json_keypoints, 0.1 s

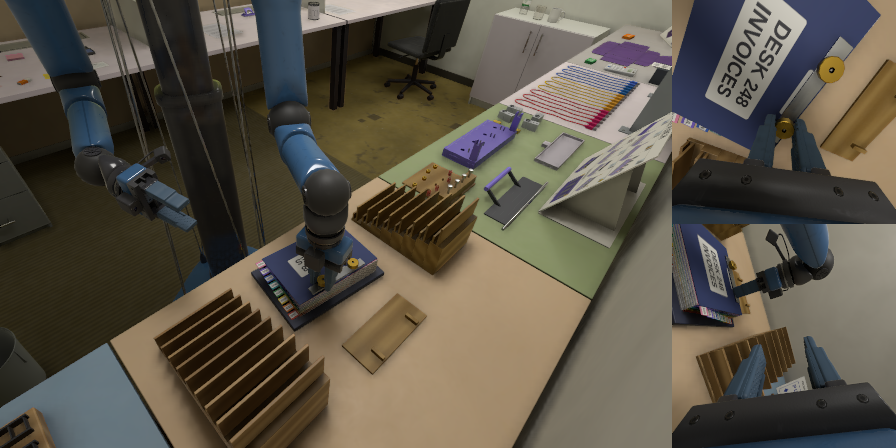R 388 -39 207, 73 67 -10, 15 -2 99, 50. L 512 194 78, 0 0 -100, 74 67 0, 23. Base. Camera 936 43 656, -68 27 -68, 33 94 5
{"right": {"points": [299.4, -119.6, 219.3, 382.2, -38.3, 172.8, 392.9, -39.8, 241.9]}, "left": {"points": [511.8, 194.0, 198.5, 528.1, 208.2, 78.4, 495.8, 179.0, 78.5]}, "base": [0.0, 0.0, 0.000]}

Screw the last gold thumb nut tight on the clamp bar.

{"right": {"points": [299.0, -119.4, 219.5, 381.8, -38.2, 172.9, 392.5, -39.6, 242.1]}, "left": {"points": [510.1, 194.4, 199.2, 520.9, 196.3, 79.2, 501.1, 191.0, 79.1]}}
